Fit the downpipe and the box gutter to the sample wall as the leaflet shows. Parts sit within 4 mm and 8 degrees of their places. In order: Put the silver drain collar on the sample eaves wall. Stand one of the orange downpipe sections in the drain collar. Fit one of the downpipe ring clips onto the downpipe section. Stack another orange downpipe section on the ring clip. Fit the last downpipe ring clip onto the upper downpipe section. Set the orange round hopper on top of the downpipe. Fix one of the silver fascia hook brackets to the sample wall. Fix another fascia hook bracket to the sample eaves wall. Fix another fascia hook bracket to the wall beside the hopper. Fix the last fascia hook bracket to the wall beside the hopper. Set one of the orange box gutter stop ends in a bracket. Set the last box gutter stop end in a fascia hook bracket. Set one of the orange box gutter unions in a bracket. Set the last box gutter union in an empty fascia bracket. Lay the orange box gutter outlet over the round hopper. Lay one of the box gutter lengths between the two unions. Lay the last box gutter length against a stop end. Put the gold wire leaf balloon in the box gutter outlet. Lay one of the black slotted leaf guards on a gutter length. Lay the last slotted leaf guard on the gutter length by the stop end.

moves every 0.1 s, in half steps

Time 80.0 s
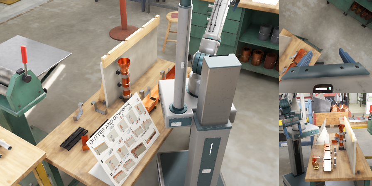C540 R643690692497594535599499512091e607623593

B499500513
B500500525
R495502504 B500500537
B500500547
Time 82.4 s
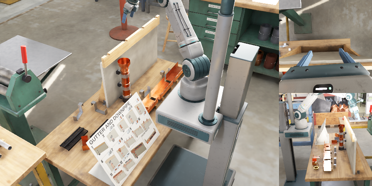C540 R476690672470594518549499587091e535623585

hold
hold
hold
R509484497500500500460
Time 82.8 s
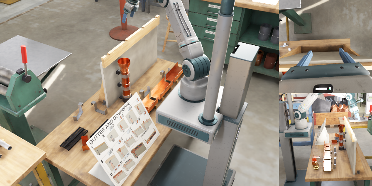C540 R476690673470594518549499587090e535623585

R523472492500500500460
R549474482500500500460
R573492471499502498475
R592512466
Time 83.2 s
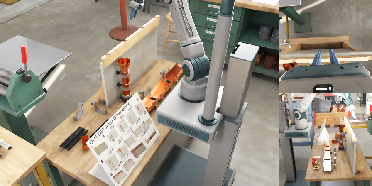C540 R487687669470594518549499587026e540617581

R598526466499504498500
R601540467499504498500
R598548471497504497500
R594554472497504497500
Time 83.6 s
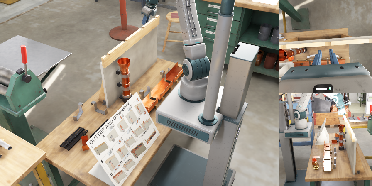C540 R507695662472594518552499586026e549610574

R592560477499506496500
R587566481499506496500
R584572486499506496500
R577580495497504497500
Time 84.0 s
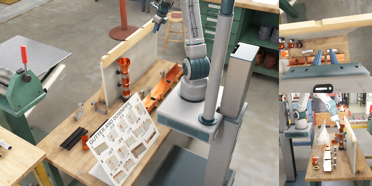C540 R524709659474595518555499583026e555609573

R572586504497504497500
R560592512499504496500
R552598519499506498500
R543600525499506498500
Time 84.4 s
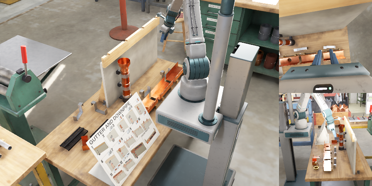C540 R535725661476596518557499582026e559614583

R540600532499506498500
R532600535499506496500
R530602536
R528602535499504498500
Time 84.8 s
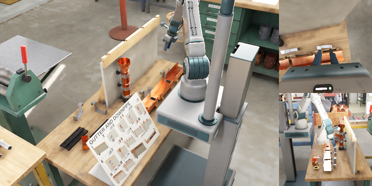C540 R543748668479596517560499580026e561627596

R528602535499506498500
R524602532
R520602527
R517592517500502500500
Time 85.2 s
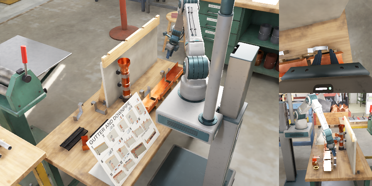C540 R548769674480597517562499578026e564642608

R512578510
R504556505
R501538502
R501518502
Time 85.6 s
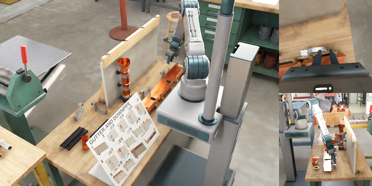C540 R549779675480597517562499578026e566652613

R500506500
hold
hold
hold
R500514500
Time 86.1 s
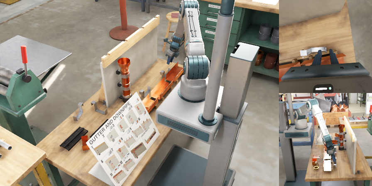C540 R549780675480597517562499578026e566653613

R502530499
R502550499
R503562501
R500564500
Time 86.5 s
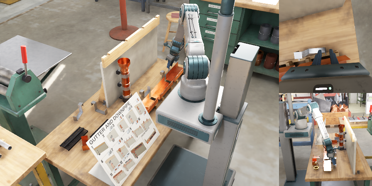C540 R549790676480597517562499578026e567660616

R500556500
R500540500502500499500
R500528500
R499516498
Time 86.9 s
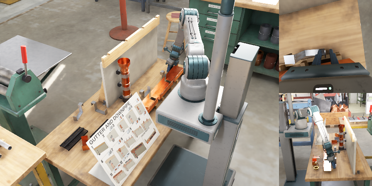C540 R549798675481597517562498578026e568667618

R500506500
hold
R500498500500500500474
hold
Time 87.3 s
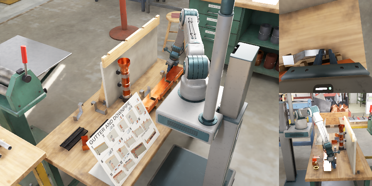C540 R549798675481597517562498578006e568668618

R500500500
hold
R500498500
R500490500
R500478500
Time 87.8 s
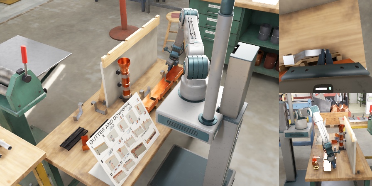C540 R549797676481597517562498578004e568668618

R500466500
R500460500
R499462498
R500468500
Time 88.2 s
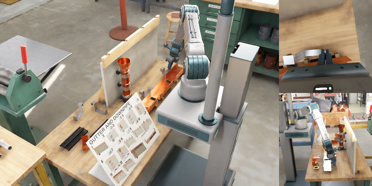C540 R549790675481597518562498578004e567662617

hold
R500494500
hold
R497498499
hold
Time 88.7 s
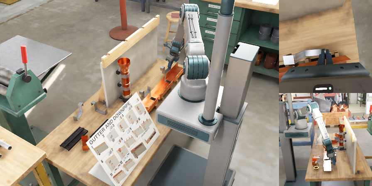C540 R549789676481597517562498578004e567660616

hold
hold
R501478502500502500500
R501454502500506500500e484464487
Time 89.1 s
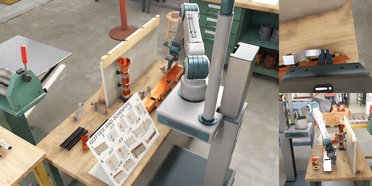C540 R549786676481597518563498578004e567659616

R500426506500514500500
R499412509498526501500
R500404517498540501500
R501404519498548501500
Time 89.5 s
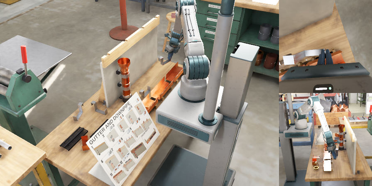C540 R549771678484596521575498566004e561647610

R499406522500552500500
R501408521500552500500
R503408520500554500500
R505408519500554500500
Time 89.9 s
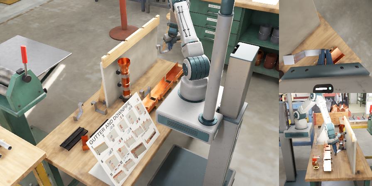C540 R549750682493596526595499530004e549637602

R506408521500554500500
R508408521500554500500
R507408519500554500500
R506408517500552500500
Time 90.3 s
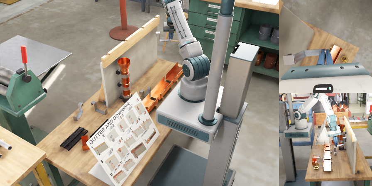C540 R550732686502596527600499493004e539632596

R505408519500552500500
R505408519498552501500
R504404522500552500500
R498404524500548500500
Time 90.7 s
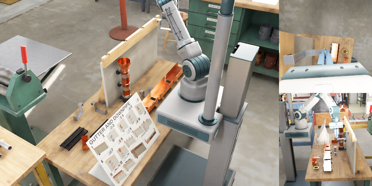C540 R551712690512596525591500459004e532631592

R486424531501534502500
R474456535501518502500
R474492529500508500500
R479512518
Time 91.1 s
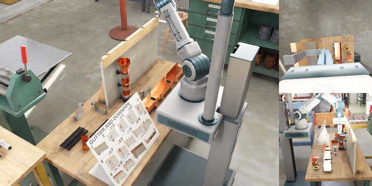C540 R547705695514596523585500448004e531636595

R489514506
R496506501
hold
R500498500
hold
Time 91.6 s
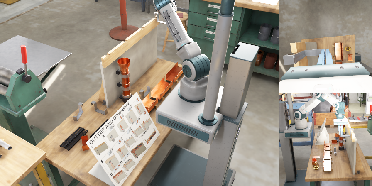C540 R546707696514596523585500447004e530637596

hold
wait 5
R497500499
R496502499499500503500
R492506501
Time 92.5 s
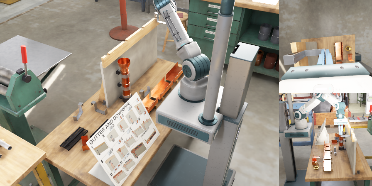C540 R545707696514597522585500447004e530637596

R491506503499500503500
R491506503499500503500
R492506501497500503500
R495508498497500503500
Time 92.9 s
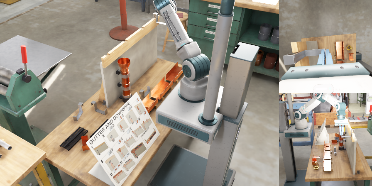C540 R544708696513597521585500447004e531639598

R496508499497498503500
R497508499497498503500
R497510499495500504500
R497510497495500504500
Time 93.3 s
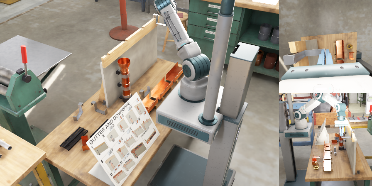C540 R543711696510598518585500448004e532640599

R497510497495500504500
R497508497495500504500
R497510497495500504500
R497510497495500504500
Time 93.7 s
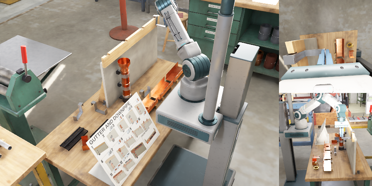C540 R543713695508599514585500448004e533642600

R497508499495500504500
R497506499497500503500
R497508499
R498506501
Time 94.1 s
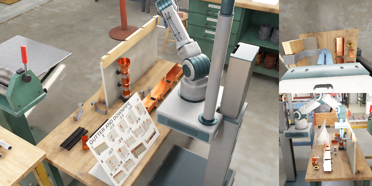C540 R543714695507599512585501448004e534643602

R501504502
R501504504502500499500
R502506506508500497500
R502506506511500494500
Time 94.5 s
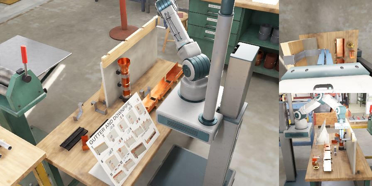C540 R543716696508599514585500448004e533643602

R502506506512500493500e476494486
R504508505512500493500
R501508504512500493500
R501506504511500494500
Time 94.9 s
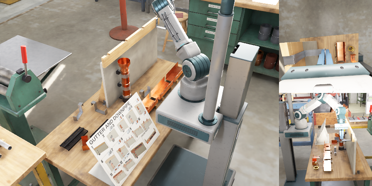C540 R544717697513597523585501448004e529642599

hold
hold
R500502500
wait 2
R500502500500500500513
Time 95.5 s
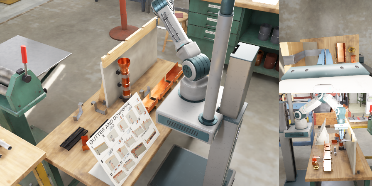C540 R544717697514596524585501448004e528641598

hold
hold
hold
R499490498
R495470493
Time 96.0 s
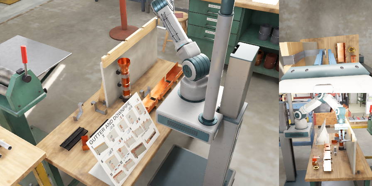C540 R544717697514596524585501448017e527641598

R492452484
R487440475
R478462457500494500500
R468504435498486501500
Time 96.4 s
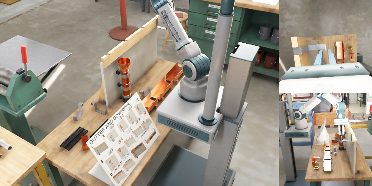C540 R541708692513596525586501449017e526634592

R459544417496472501509
R456560414494460502500
R460564419494452500500
R464564424492448501500
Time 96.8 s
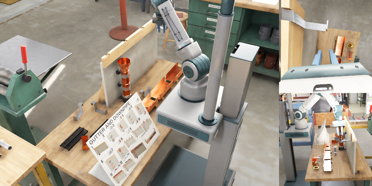C540 R533718676506597524596501472026e525626582

R467564427492446501500
R468564429492446501500
R468566429494446500500
R466568430493448498500
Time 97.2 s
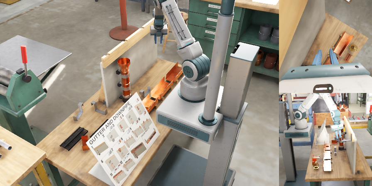C540 R526732662498598520600500509026e529622580

R468570429493448498500
R468570429493446498500
R470570430493446498500
R471570432492446496500
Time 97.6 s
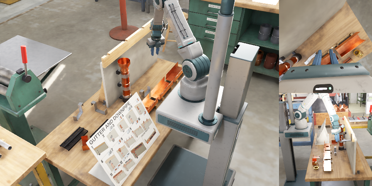C540 R519746648494599514590499545026e531622582

R471572432494448496500
R471572434494448496500
R471576434494450496500
R471582434496454495500
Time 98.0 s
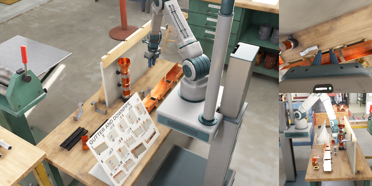C540 R513761635493600507568499574026e530628587

R472582436497464497500
R476574445497478499500
R484560461500490500500
R492546477
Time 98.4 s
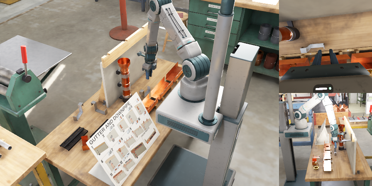C540 R509775625494600505554499584026e525636592

R496530489500500500500
hold
hold
hold
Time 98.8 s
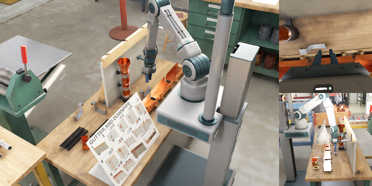C540 R508780623494600505553499585026e524639594

hold
hold
R500514500
R502530499
R502550499
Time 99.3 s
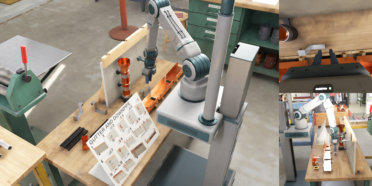C540 R508783623494600505553499585026e524641596

R502560499
R500562500
R500554500
R500540500
